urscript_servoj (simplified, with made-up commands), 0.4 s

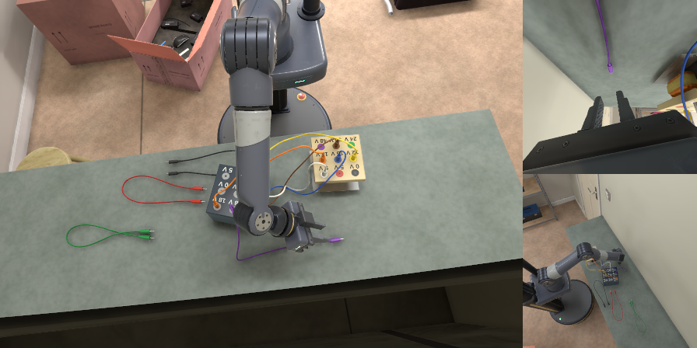R joints 8 65 60 51 66 43, 650 81 106, 9 71 -70, -96 -12 -24, 26. Torso joints 545. Base. Camera 811 -22 968, -36 -4 -93, 9 99 -8
servoj([0.1331, 1.1316, 1.0547, 0.8903, 1.1554, 0.7527])
rq_move(194)
set_torso([0.545])
set_base([0.000, 0.000, 0.0000])

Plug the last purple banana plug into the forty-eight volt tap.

servoj([0.0897, 1.2578, 0.9194, 0.7855, 1.1720, 1.0691])
set_base([0.000, 0.000, 0.0001])
